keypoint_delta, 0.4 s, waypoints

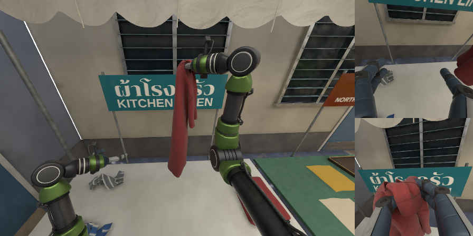R 68 47 567, -22 14 96, 97 0 23, 0, tips 0 -7 146, 12 6 147, -12 8 148. L -326 447 445, 10 47 87, 99 0 -12, 111, tips 0 65 145, 12 -63 146, -12 -63 147. Base. Head -3 28. Camera 1808, 0 47 88, 100 0 0

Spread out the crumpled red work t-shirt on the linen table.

R500500500500499500500499500t500533477i500473484m500472484 L500500500504500499495500500t500501499i500500500m500500500 B500500500
